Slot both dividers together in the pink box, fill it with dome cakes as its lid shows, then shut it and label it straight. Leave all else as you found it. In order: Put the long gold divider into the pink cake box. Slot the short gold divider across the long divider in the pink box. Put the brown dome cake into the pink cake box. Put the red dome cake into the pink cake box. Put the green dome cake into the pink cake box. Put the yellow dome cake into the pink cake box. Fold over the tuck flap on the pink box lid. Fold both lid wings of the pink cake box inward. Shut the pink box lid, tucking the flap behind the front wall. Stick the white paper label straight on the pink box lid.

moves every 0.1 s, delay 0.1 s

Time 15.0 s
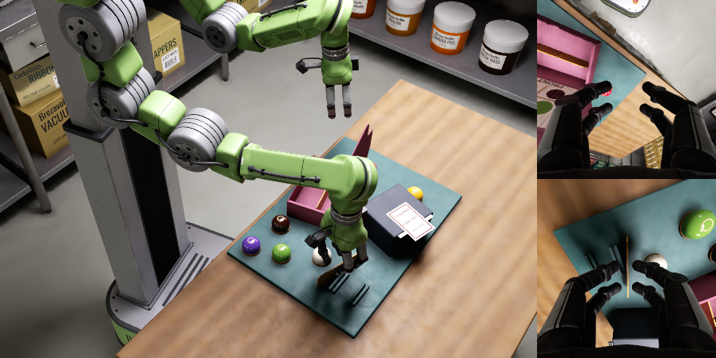C547 R537760435500600500443500582016t518484646i518516646m482516646r482484646e466701465 L544734529514599499506500600042t518529647i518471647m482471647r482529647e476704567

R499510500
R499509501t500505500i500496500r500504500
R499506500t500505500i500496500m500495500r500505500
R499503501t500505500i500496500m500495500
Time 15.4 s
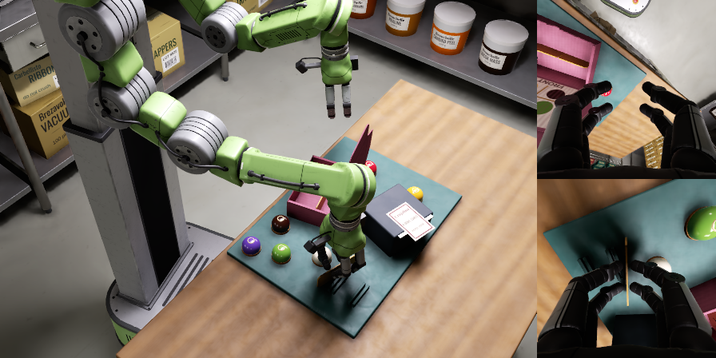C547 R537764435500600500444500583008t518489646i518513646m482512646r482488646e466702465 L543734530514599499506500600042t518529647i518471647m482471647r482529647e476704567

Rt500505500i500496500m500495500r500505500
Rt500504500i500495500m500495500r500505500
R499499500t500501500i500499500m500499500r500501500
Rt500504498i500493497m500493497r500506497
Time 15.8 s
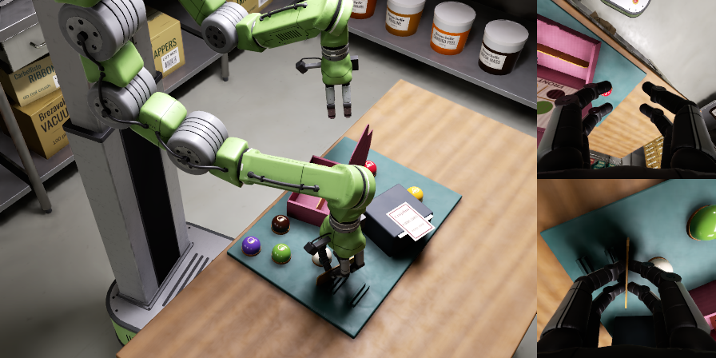C547 R537765435500600500444500583000t518493647i518510647m482508647r482492647e466703466 L543734529514599499506500600042t518529647i518471647m482471647r482529647e476704567

R499494500t500508496i500487494m500487493r500512494
R499484500t500511494i500484492m500483491r500516492
R495475503500502500500
R488473508500506500500
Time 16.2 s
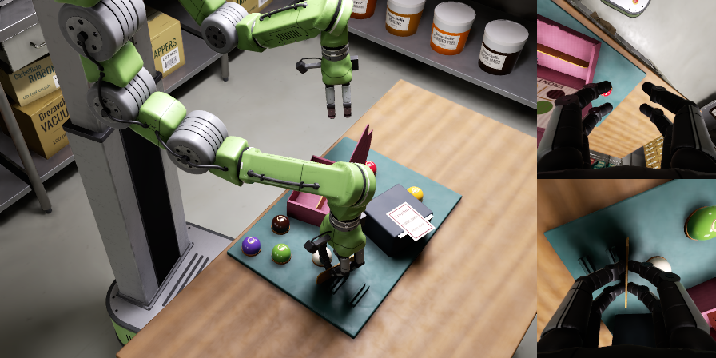C547 R537763435500600500444500583000t518494646i518508646m482506646r482493646e466702466 L543734529514599499506500600042t518529647i518471647m482471647r482529647e476704567

R477476517500513500500
R466481526500520500500e468501516 Le501501500
R461486534500525501500
R462491538501526501500
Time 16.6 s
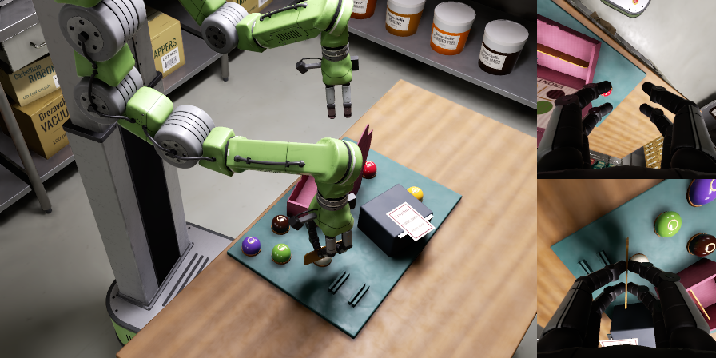C547 R529753441501600499458501591000t518495646i518508646m482506646r482493646e457701470 L543734529514599500506500600042t518529647i518471647m482471647r482529647e476705567

R473492541501526501500
R488491545501526501500
R504491550500525501500
R514492555500525501500
